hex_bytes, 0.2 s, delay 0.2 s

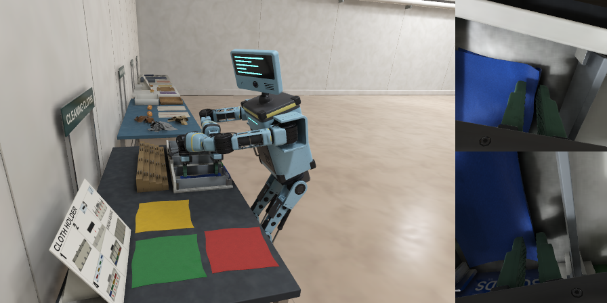R -46 717 1587, 4 98 -17, -25 17 95, 14. L -232 718 1537, 4 99 -17, -24 17 95, 14. Base. Camera 743, 1 34 94, 100 -4 0

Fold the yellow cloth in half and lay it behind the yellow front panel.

8027FC78C8067EE803DEC80080178C800800800DEB800800800
